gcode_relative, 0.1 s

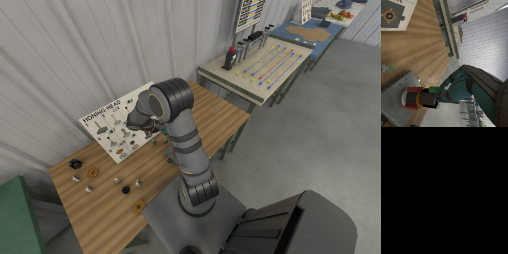R 341 -121 149, -46 -8 -88, 1 -100 9, 0, tips 13 32 105, 13 50 105, 5 38 54. Base. Camera -9 105 761, 42 -43 -80, -72 -70 0

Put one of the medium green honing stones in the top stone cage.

G91 G1 X1.9 Y0.0 Z-1.3 A0.0 B0.0 C0.0 S0.3
M100 (thumb) 0.2 -1.1 1.0
M100 (index) 0.0 1.2 1.1
